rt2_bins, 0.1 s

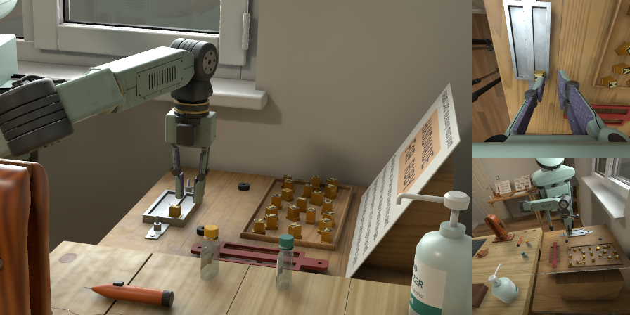R 567 -20 72, 0 1 -100, 98 -18 -1, 24. Base. Camera 635 -1395 585, 1 95 -31, 100 0 4

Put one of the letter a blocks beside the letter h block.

0 146 126 129 127 127 136 204 128 128 128
